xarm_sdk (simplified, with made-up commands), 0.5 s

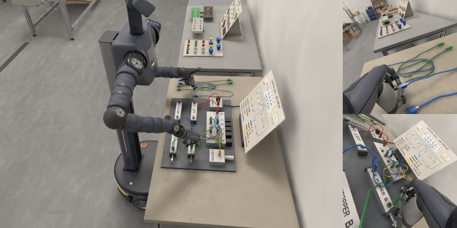R 385 -330 94, 7 -3 -100, 82 57 4, 0, tips 18 38 106, 20 56 107, 7 45 63, -10 43 56, -22 42 51. L 333 262 38, 35 -2 -94, 18 -98 9, 2, tips 18 -34 107, 19 -57 108, 7 -44 64, -9 -41 58, -21 -40 52. Base. Camera 508 -1379 1250, -16 73 -66, 98 17 -4
right.set_servo_cartesian([385.3, -329.9, 94.3, 177.7, 3.6, 124.8])
right.set_gripper_position(0)
right.move_thumb(17.5, 37.6, 105.8)
right.move_index(19.9, 55.8, 107.3)
right.move_middle(6.6, 45.0, 62.6)
right.move_ring(-10.3, 42.7, 55.6)
right.move_little(-22.0, 42.0, 50.8)
left.set_servo_cartesian([333.0, 262.4, 37.8, 174.8, -19.9, 12.4])
left.set_gripper_position(17)
left.move_thumb(18.1, -33.9, 106.7)
left.move_index(19.4, -57.4, 107.5)
left.move_middle(6.6, -44.1, 64.1)
left.move_ring(-9.4, -40.8, 57.6)
left.move_little(-21.3, -40.2, 52.2)
base.move(0.0, 0.0, 0.0)

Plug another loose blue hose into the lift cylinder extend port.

right.set_servo_cartesian([385.4, -330.1, 87.8, 176.8, 2.0, 124.7])
right.move_thumb(18.3, 44.4, 102.4)
right.move_index(20.4, 49.1, 104.3)
right.move_middle(6.6, 44.3, 63.0)
right.move_ring(-10.6, 42.1, 56.1)
right.move_little(-21.6, 42.0, 50.9)
left.set_servo_cartesian([334.3, 263.5, 53.8, 174.9, -21.4, 11.4])
left.set_gripper_position(0)
left.move_thumb(19.0, -42.8, 102.3)
left.move_index(20.3, -49.9, 103.6)
left.move_middle(6.6, -45.2, 62.3)
left.move_ring(-10.4, -41.7, 56.7)
left.move_little(-21.6, -42.0, 50.5)
